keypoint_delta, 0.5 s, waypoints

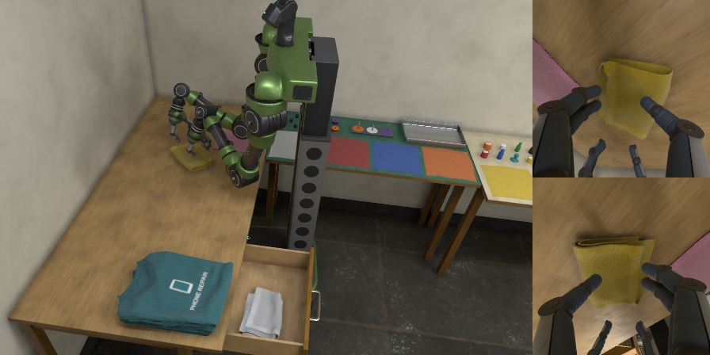R -356 1259 1765, 24 97 -5, 73 -15 67, 54, tips 0 -36 145, 12 36 147, -12 35 147. L -264 1257 1652, 6 95 30, -77 23 -60, 54, tips 0 36 146, 12 -35 147, -12 -35 147. Base. Camera 2113, 3 65 76, 100 -5 0

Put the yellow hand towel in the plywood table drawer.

R447534445508503524498495519t500501500i500498500m500499500 L449535466508500489498505488t500500500i500500500m500500500 B500500500
